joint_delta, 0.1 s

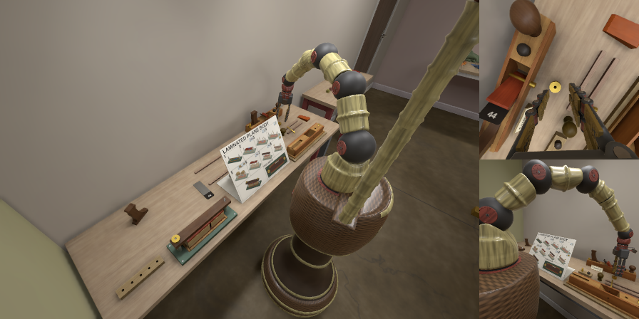R joints 50 45 25 62 0 47 -157, 503 -552 69, 1 0 -100, -95 -30 -1, 45. Torso joints 348. Base. Camera 105 758 914, 35 -63 -69, -86 -51 2

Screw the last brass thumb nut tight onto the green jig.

R493513500491494493511500 B500500500
